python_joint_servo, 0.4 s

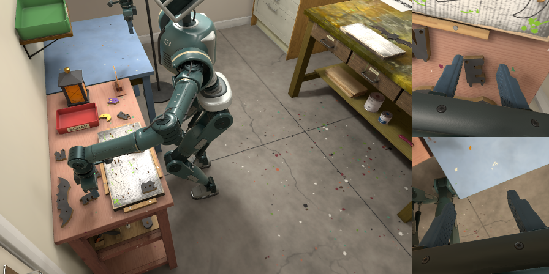R joints 19 127 -17 128 -59 74 -158, 285 -389 228, 0 0 -100, -1 -100 0, 70. L joints 92 69 -105 71 -81 77 9, 476 513 65, 2 -7 -100, -15 99 -7, 47. Torso joints 317. Base. Camera 190 1178 1027, -14 -65 -74, -98 20 1
right.servo_j([0.334, 2.210, -0.300, 2.234, -1.022, 1.293, -2.758])
right.gripper.move(0.070)
left.servo_j([1.613, 1.207, -1.834, 1.234, -1.415, 1.348, 0.154])
left.gripper.move(0.047)
torso.move(0.317)
base.move(0.000, 0.000, 0.000)

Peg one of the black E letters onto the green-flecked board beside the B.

right.servo_j([0.335, 2.210, -0.300, 2.234, -1.022, 1.293, -2.758])
left.servo_j([1.545, 1.046, -1.846, 1.053, -1.425, 1.295, 0.443])
